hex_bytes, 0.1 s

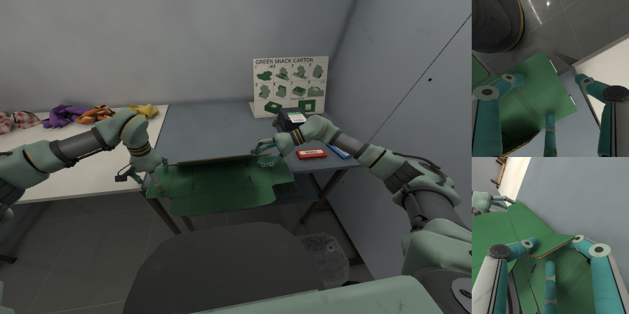R 88 459 449, -83 56 -1, 55 83 5, 46, tips 0 -30 147, 29 14 147, -26 15 146. L -301 483 345, -7 100 -2, -99 -7 -13, 89, tips 0 53 147, 46 -26 147, -45 -26 146. Base. Head -8 46. Camera 1303, 0 72 69, 100 0 0

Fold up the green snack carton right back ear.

80C7EF7F68067C4973B248008008007F180B8008008008008008008008008008005D5800800800800800800800800800800800800800800
